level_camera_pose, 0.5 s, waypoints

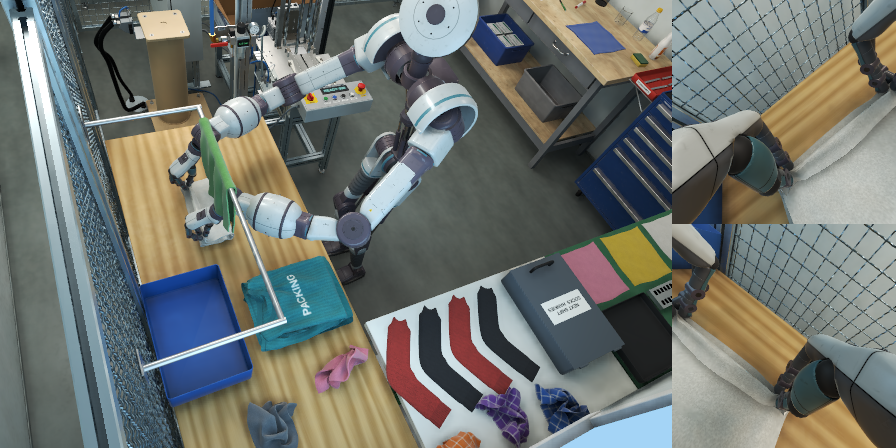R -305 1621 1190, 5 100 3, -86 6 -51, 0, tips 20 47 154, 31 65 155, 6 65 154. L -211 1622 968, 6 100 1, 97 -6 25, 0, tips 21 -45 154, 30 -64 155, 6 -63 153. Base. Camera 1669, 16 82 55, 98 -19 0
R424905548505600503414506449000t500500500i500500500m500500500 L447905492506600501597494525000t500500500i500500500m500500500 B500500500

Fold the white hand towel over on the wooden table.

R422905547502600501414502448049t502476499i499527499m500527500 L445905491502600499597498525048t501521499i499473499m500472501
